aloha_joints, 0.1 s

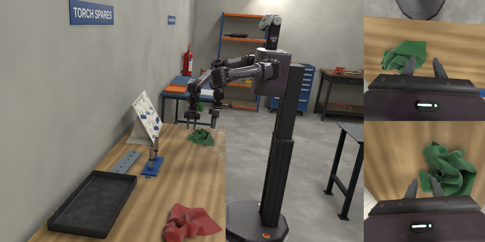R joints 77 11 -113 68 -62 -3 61, 507 -56 67, 0 0 -100, -100 4 0, 34. L joints 82 28 -107 115 -72 -18 173, 351 71 147, 3 -1 -100, 4 100 -1, 43. Torso joints 877. Base. Camera 364 1921 775, 10 -94 -32, -99 -13 7
[1.426, 0.495, -1.876, 2.008, -1.262, -0.308, 3.022, 0.39, 1.353, 0.197, -1.964, 1.186, -1.084, -0.048, 1.062, 0.31, 0.877, 0.000, 0.000, 0.000]

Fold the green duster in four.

[1.218, 0.444, -1.751, 1.856, -1.334, -0.403, 2.990, 0.39, 1.364, 0.192, -1.985, 1.189, -1.071, -0.034, 1.074, 0.31, 0.878, 0.000, 0.000, 0.000]
